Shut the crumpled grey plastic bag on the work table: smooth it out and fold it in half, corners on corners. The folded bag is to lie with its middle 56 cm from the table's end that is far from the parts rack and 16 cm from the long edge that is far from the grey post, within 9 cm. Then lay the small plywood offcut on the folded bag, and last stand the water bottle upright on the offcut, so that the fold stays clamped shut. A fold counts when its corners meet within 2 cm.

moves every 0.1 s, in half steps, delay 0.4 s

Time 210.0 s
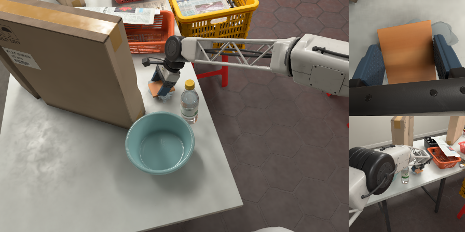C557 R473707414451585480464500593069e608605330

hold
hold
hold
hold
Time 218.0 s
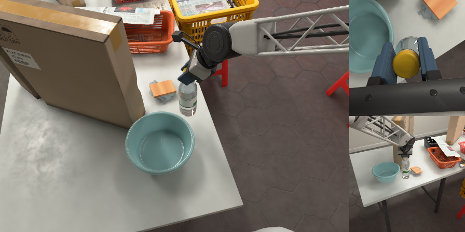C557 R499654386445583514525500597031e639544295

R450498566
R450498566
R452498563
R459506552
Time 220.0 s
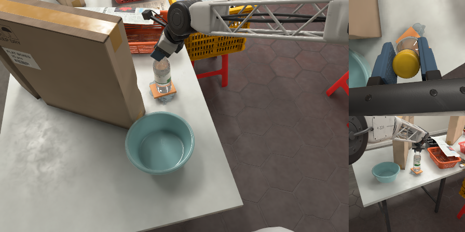C557 R477661415445582514525500597031e620569315

R500512500
hold
hold
hold
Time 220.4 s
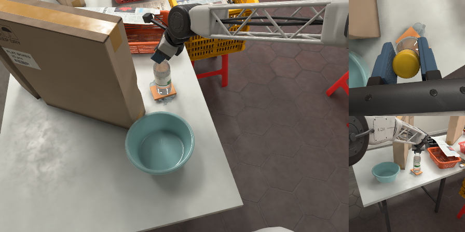C557 R477663415445582514525500597031e619570315

hold
hold
hold
R500502500
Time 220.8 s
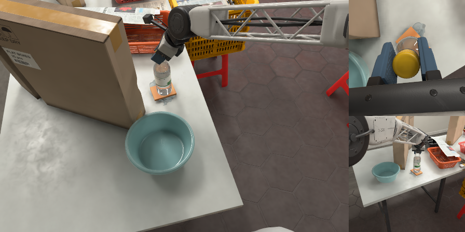C557 R477663415445582514525500597031e619570315

R500500500500500500515
hold
hold
hold
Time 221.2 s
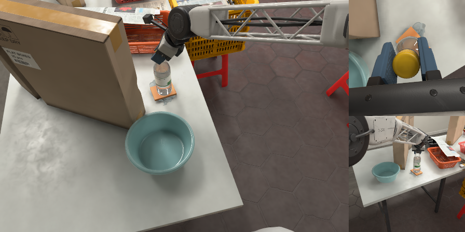C557 R477663415445582514525500597031e619570315

hold
hold
hold
hold
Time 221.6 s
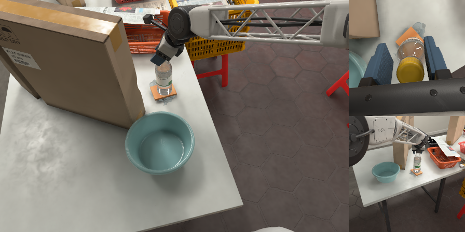C557 R477664415445582514525500597046e619570315

hold
hold
R500500500500500500534
hold
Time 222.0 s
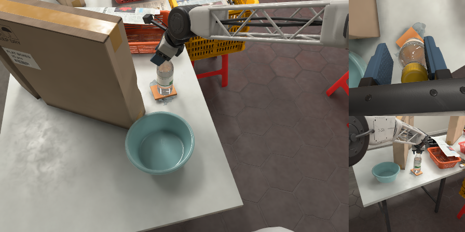C557 R477663415445582514525500597046e619570315

hold
hold
hold
hold
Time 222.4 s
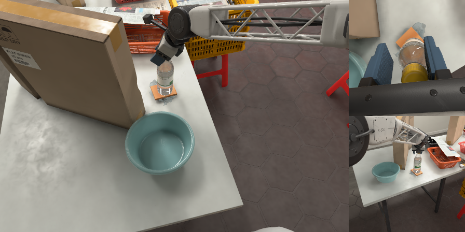C557 R477663415445582514525500597046e619570315

hold
hold
hold
hold
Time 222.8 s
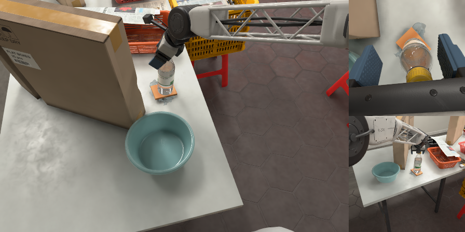C557 R477663415445582514525500597080e619570315

hold
hold
hold
hold
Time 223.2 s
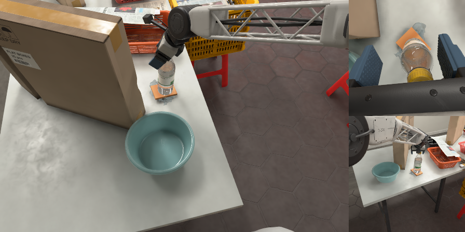C557 R477663415445582514525500597080e619570315

hold
hold
R508500502497500503484
R517500505496500507500
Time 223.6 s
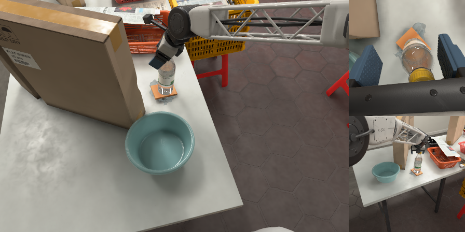C557 R477663415445582514525500597080e619570315

R523500507497500510500
R522500505497500510500
R521500506495500509500
R519500506495500509500
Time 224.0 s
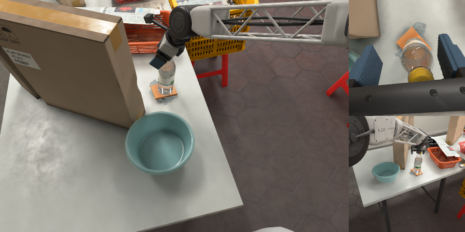C557 R479663415442581513525503597069e621569316

R511502504
hold
hold
R502500501500500500460
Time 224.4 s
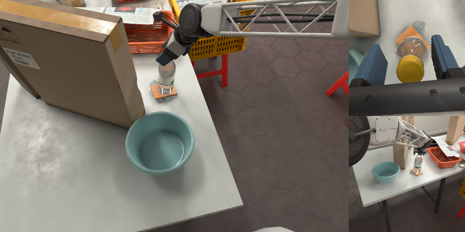C557 R483664416438578511525506597064e624567316

R502500501500500500460
R500500500500500500460
hold
R500500500500500500460
R500500500500500500460
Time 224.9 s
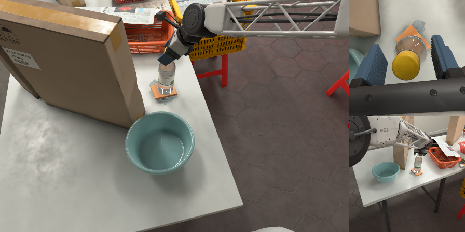C557 R483664417437577510525507597064e625567316

R500500500
hold
hold
hold
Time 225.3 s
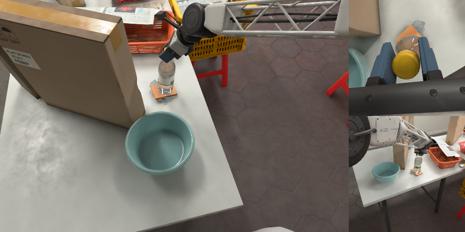C557 R483663417437577511525507597031e625567316

R494496498501500496500
R487492496502500492500
R483488495503500490500
R485486495503500490500
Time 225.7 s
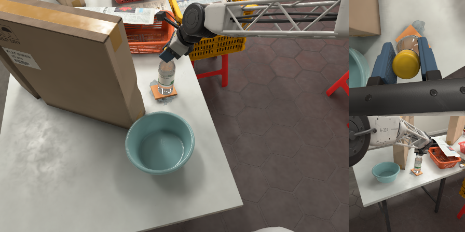C557 R483663417437577511525507597031e625567316

R485486493503500490500
R485484493502500492500
R487480496502500494500
R490482497502500494500
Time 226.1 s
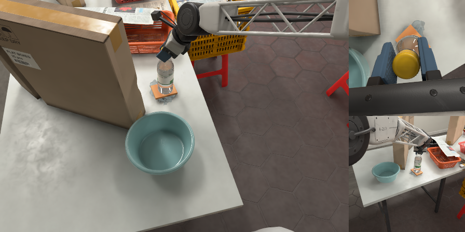C557 R481662416443581512525503597031e622568316

R492482498
R494482498
R492484498
R489490496
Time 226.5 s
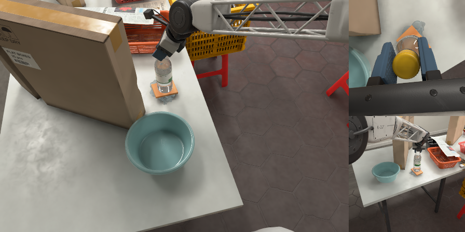C557 R478659415447584513525500597031e620568315

R490494497
hold
R500496500
hold
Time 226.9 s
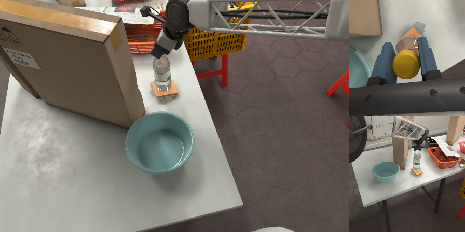C557 R476656414447584513525500597031e619568314

hold
hold
hold
R504504499
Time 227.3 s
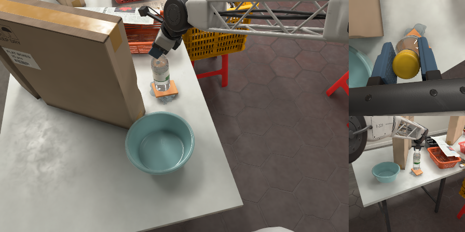C557 R475656414447584514525500597031e619569314

R507510498
R505514497
R502512499
R500514500
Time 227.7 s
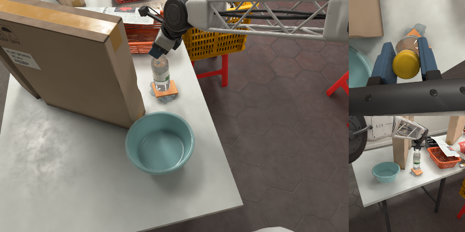C557 R476657414447584514525500597031e619569314

R500514500
R501514498
R502514501
R502516501
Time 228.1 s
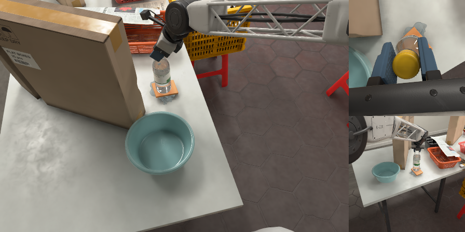C557 R476660414447584514525500597031e619569314

R500518500
hold
hold
hold
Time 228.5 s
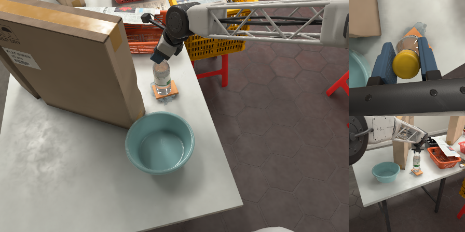C557 R476663414447584514525500597031e619570315

hold
hold
hold
hold
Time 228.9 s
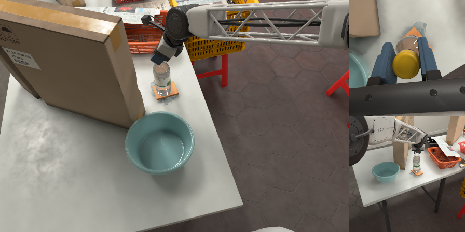C557 R476664414447584514525500597031e618570315

R500502500
R500500500500500500519
hold
hold
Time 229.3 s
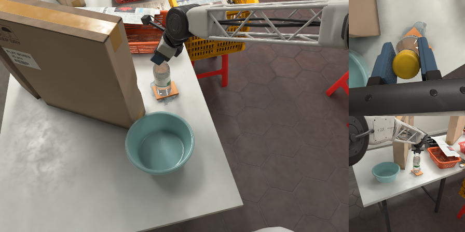C557 R476664414447584514525500597031e618570315

hold
hold
hold
hold
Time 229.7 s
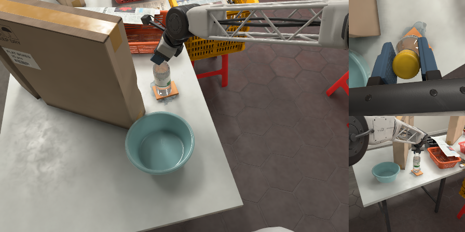C557 R476663414447584514525500597031e618570315

hold
hold
hold
hold
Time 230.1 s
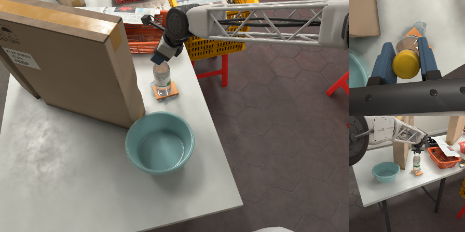C557 R476664414447584514525500597038e618570315

hold
hold
hold
hold
